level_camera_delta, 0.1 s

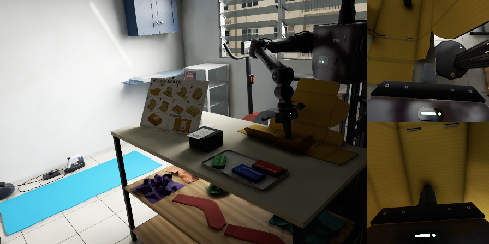R 451 521 1217, 8 99 -13, -83 0 -56, 0. L 663 490 1073, -31 83 45, 82 -1 57, 0. Base. Camera 1337, -3 32 95, 100 9 0

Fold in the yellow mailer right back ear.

R500511499500500499505 L490500526501500499501 B500500500
